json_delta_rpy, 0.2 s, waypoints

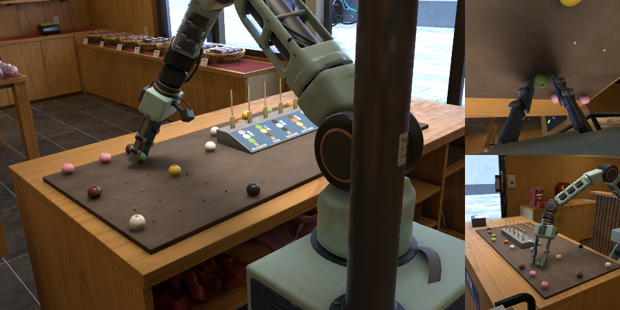R 726 -21 43, 41 26 -87, -53 85 0, 41. Base. Camera -352 532 468, 74 -58 -35, -63 -77 -5

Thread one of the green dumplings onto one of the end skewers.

{"arm": {"position": {"x": -0.1, "y": 0.5, "z": -1.5}}, "base": {"forward": -0.1, "left": -0.2, "turn_left": 0.0}}
